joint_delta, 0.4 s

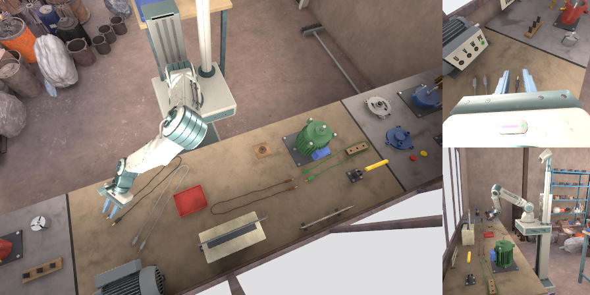R joints 5 59 -50 123 163 41 54, 438 -447 136, 44 -67 -60, -82 -57 4, 28. Torso joints 598. Base. Camera 689 -75 1044, -37 16 -92, 35 94 2

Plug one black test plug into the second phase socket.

R468609482429511418668500 T501 B500500500
